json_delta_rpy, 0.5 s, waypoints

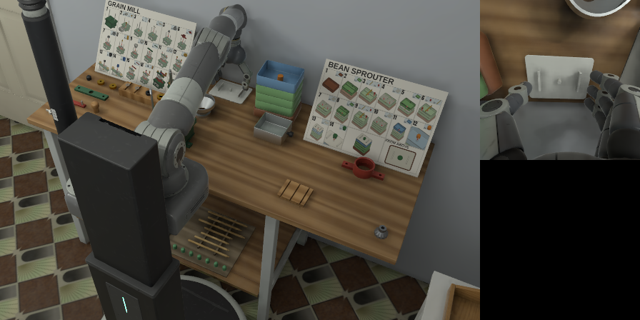R 795 205 59, 0 3 -100, -5 100 3, 106, tips 0 -66 176, 30 63 178, 0 63 178, -30 64 178. Base. Camera -669 -621 1282, 63 33 -70, 48 -87 2

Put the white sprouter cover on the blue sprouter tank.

{"arm": {"position": {"x": -0.4, "y": -0.4, "z": -26.7}, "grip": 0.70, "thumb": {"thumb_x": 0.0, "thumb_y": -0.4, "thumb_z": -0.1}, "index": {"index_x": 0.0, "index_y": 0.1, "index_z": -0.1}, "middle": {"middle_x": 0.0, "middle_y": 0.1, "middle_z": 0.0}, "ring": {"ring_x": 0.0, "ring_y": 0.1, "ring_z": -0.1}}}
